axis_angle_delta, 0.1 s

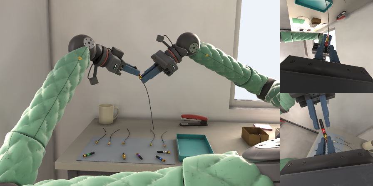R 695 0 1075, 41 68 -61, 91 -27 31, 8. L 697 43 1106, -12 -92 -37, 92 -24 30, 19. Camera -58 665 1202, 75 -64 -18, -65 -76 1

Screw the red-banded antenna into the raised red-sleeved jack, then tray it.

right position: 0.0 0.0 0.0; rotation: -0.23 -0.81 -0.53 8.5; gripper: 0.0
left position: -0.2 0.1 0.1; rotation: 0.75 -0.45 0.48 9.9
